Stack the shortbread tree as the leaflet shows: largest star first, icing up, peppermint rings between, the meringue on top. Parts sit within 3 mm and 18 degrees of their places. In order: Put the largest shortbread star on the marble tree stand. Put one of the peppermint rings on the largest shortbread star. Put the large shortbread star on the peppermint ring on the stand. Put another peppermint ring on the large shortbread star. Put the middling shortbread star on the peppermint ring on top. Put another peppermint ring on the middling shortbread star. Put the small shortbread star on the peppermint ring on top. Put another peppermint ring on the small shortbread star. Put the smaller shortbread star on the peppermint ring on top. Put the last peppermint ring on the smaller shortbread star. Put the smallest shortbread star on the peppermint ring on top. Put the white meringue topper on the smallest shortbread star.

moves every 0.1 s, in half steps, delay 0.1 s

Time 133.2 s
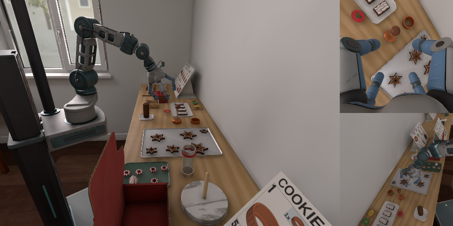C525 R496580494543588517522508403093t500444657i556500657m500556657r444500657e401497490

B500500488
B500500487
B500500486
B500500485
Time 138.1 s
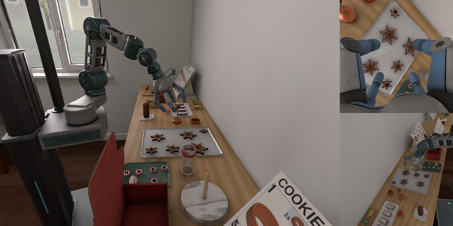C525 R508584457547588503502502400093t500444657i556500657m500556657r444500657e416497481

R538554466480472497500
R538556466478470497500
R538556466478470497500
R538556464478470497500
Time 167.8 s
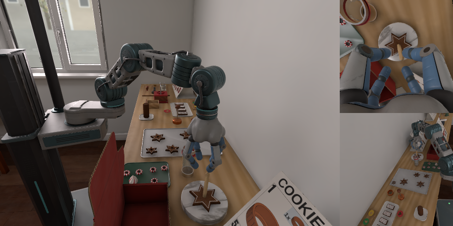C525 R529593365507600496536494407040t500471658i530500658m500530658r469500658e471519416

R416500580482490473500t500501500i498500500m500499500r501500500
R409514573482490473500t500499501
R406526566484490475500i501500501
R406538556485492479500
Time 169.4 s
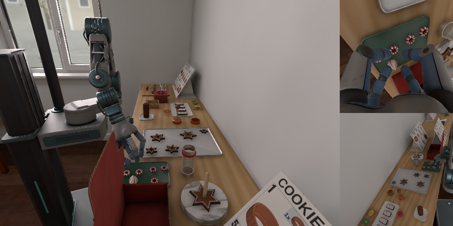C525 R466618396537589474549457424036t500473658i528500657m500528658r472500657e428500450

hold
hold
R502502498503500505500
R505506497507500509500
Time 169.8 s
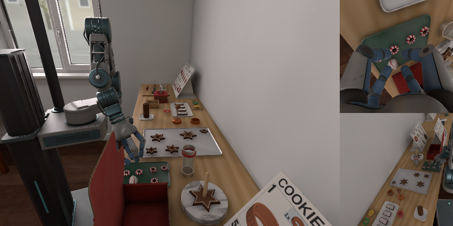C525 R466618396537589474549458424036t500473658i528500657m500528658r472500657e428500450

R509512491512500516500
R514516490517500523500
R516516486520500529500
R519518485521500532500
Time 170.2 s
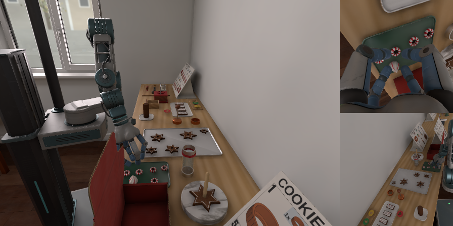C525 R467620395527594481553469421036t500473658i528500657m500528658r472500657e433501447

R518518487520500529500
R514516488518502527500
R511512492513500520500
R507508493508500513500
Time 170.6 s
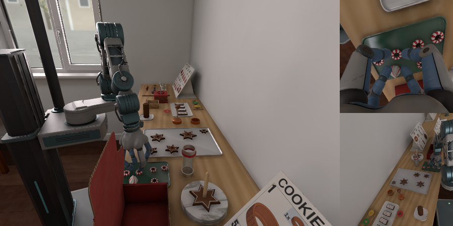C525 R470624393506600496557493418036t500473658i528500657m500528658r472500657e444505439

R503504496505500507500
hold
hold
R500506502
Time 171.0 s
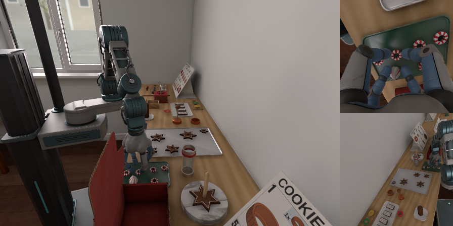C525 R471625392500600500557501418036t500473658i528500657m500528658r472500657e447507435

R500512502
R502518502
R502522502
R500522500
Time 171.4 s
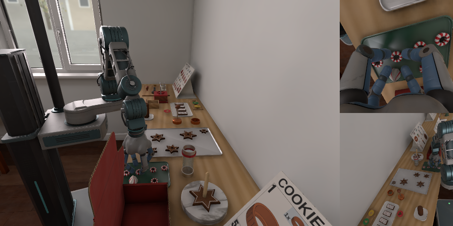C525 R471627393500600500557500418036t500473658i528500657m500528658r472500657e448508434

R500520500
R500512500
R500508500
Rt500505500i495500500m500495500r505500500
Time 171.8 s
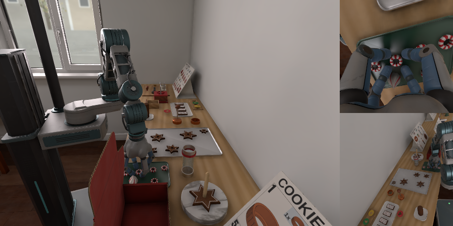C525 R471631392500600500557500418036t500472658i528500657m500527657r472500657e449510432

hold
Rt500505500i495500500m500495500r505500500
Rt500502499i498500499m500498499r502500499
Rt500504498i495500498m500494498r506500498
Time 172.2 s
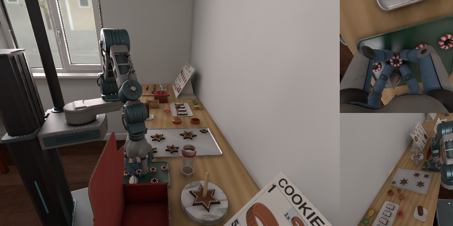C525 R471631392500600500557500418027t500477658i524500657m500523657r476500657e449510432

Ri495500498
R500504502
hold
hold
R500496502
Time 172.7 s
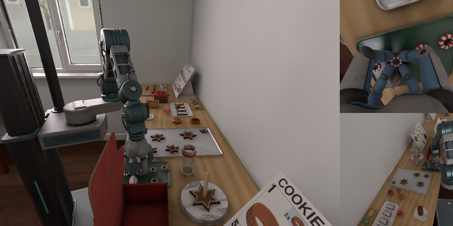C525 R471631392500600500557500418023t500479656i521500656m500521657r479500657e449510432

R500486502
R508468501
R520454499
R541442498
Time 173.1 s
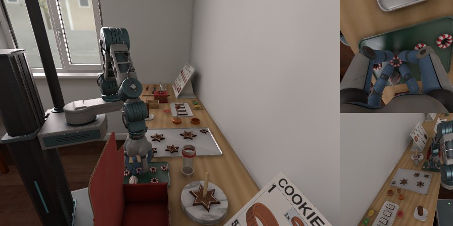C525 R472628393500600500557500418023t500479656i521500656m500521657r479500657e448508434

R559434495
R574430492
R581428489
R584426483
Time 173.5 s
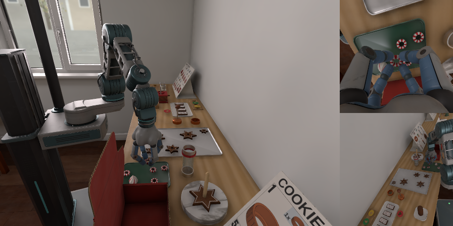C525 R483615392500600500557500418023t500479656i521500656m500521657r479500657e450505438

R585428477
R586434471
R585444463
R587460451
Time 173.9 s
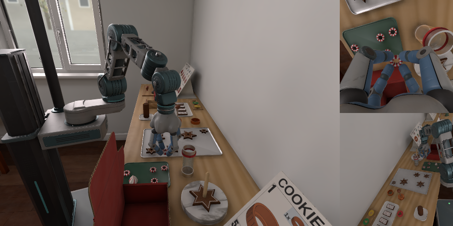C525 R501600387500600500557500418023t500479656i521500656m500521657r479500657e456506436

R588476441
R588490431
R583496424
R573500423
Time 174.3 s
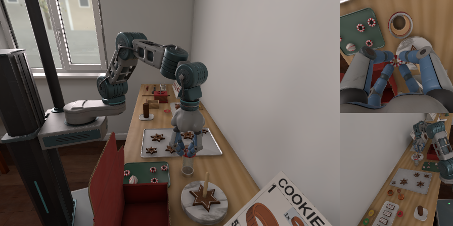C525 R519593376499600500557501418023t500479656i521500656m500521657r479500657e468514424

R560504427
R541506444
R526504462
R513502482
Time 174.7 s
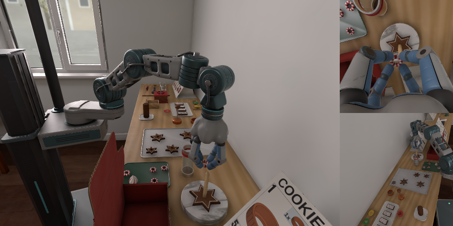C525 R531593361499600501557501418023t500479656i521500656m500521657r479500657e477526408

hold
R500500498
hold
hold
